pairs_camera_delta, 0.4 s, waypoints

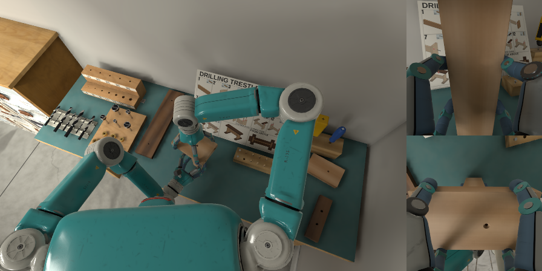R -32 29 836, 7 44 90, 16 88 -44, 124, tips 0 -68 124, 66 0 124, 0 70 123, -68 0 124. L -25 92 963, 58 -75 32, 53 5 -85, 79, tips 0 47 123, 45 0 122, 0 -45 123, -48 0 123. Base. Camera 1025, -7 -44 -90

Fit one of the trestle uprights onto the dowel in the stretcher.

R: position x=+1 y=+5 z=+10 rotation rx=-0.1 ry=+0.1 rz=+0.0 grip=-15 thumb thumb_x=+0 thumb_y=+49 thumb_z=-2 index index_x=-76 index_y=+6 index_z=-23 middle middle_x=-2 middle_y=-84 middle_z=-23 ring ring_x=+83 ring_y=+6 ring_z=-24 | L: position x=+0 y=+0 z=+0 rotation rx=+0.1 ry=-0.1 rz=+0.1 grip=-15 thumb thumb_x=+0 thumb_y=-41 thumb_z=-14 index index_x=-59 index_y=-5 index_z=-38 middle middle_x=+8 middle_y=+60 middle_z=-39 ring ring_x=+53 ring_y=-7 ring_z=-26 | base forward=+0 left=+0 turn_left=+0.0
